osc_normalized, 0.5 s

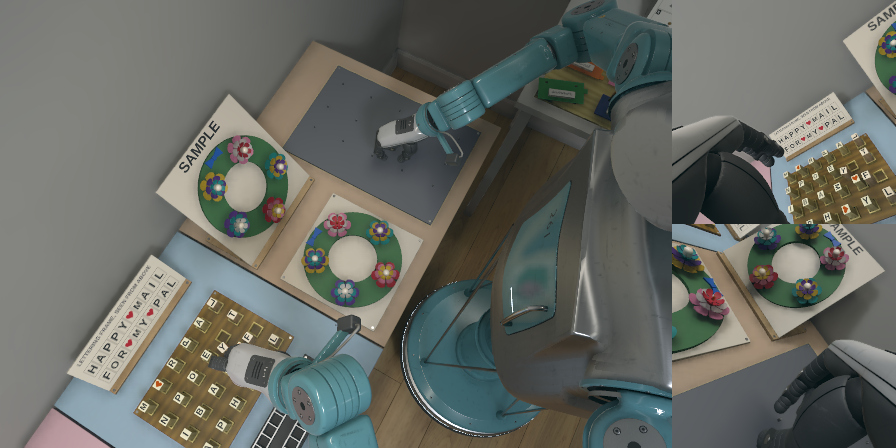R 380 -249 64, 0 0 -100, 99 14 0, 10, tips 15 29 125, 15 65 125, 7 44 75. L 473 250 303, 0 0 -100, -100 0 0, 96, tips 15 12 123, 21 -106 124, 4 -106 125. Base. Camera 344 286 1092, 11 -33 -94, -97 -25 -2

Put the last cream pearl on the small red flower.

[-0.027, -0.377, -0.184, -0.003, 0.007, -0.074, 0.78, 0.000, 0.000, 0.000, 0.000, 0.000, 0.000, 0.000, 0.000, 0.000, 0.000, 0.000, 0.000, 0.000, 0.000, 0.000, -1.00, 0.000, 0.000, 0.000, 0.000, 0.000, 0.000, 0.000, 0.000, 0.000, 0.000, 0.000, 0.000]
